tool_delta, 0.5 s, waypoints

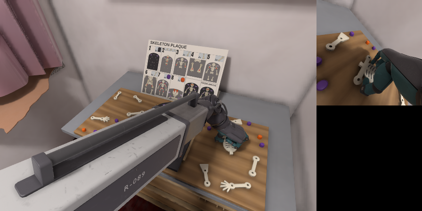R 252 594 428, 0 100 0, 98 0 -18, 25, tips 16 17 107, 16 80 107, 7 33 77, -8 30 70, -17 31 62. Base. Camera 1382, -4 66 75, 100 6 0

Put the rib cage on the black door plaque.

R517461463500500505485t500503499i500496499m500500500r500500499l501500500
